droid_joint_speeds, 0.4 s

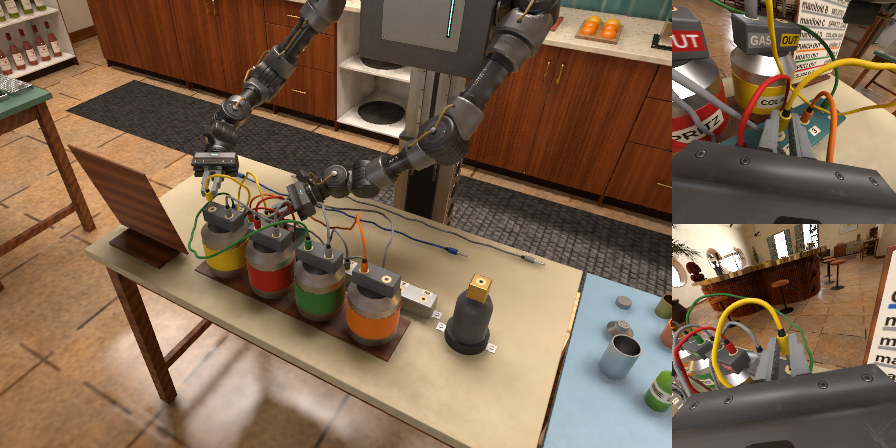R joints 17 35 -19 83 -20 4 36, 666 -304 241, 86 49 -16, 50 -87 0, 15. L joints 45 -11 -112 51 26 -24 69, 544 -223 112, 67 -65 -36, -70 -72 0, 14. Torso joints 925. Base. Camera 1361 451 935, -67 -38 -63, -50 87 0

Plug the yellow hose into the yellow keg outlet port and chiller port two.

[0.00, 0.00, 0.00, -0.01, 0.00, 0.01, 0.00, 1.00, -0.02, -0.02, -0.01, -0.11, -0.01, 0.11, 0.02, 1.00, 0.000, 0.000, 0.000, 0.000]
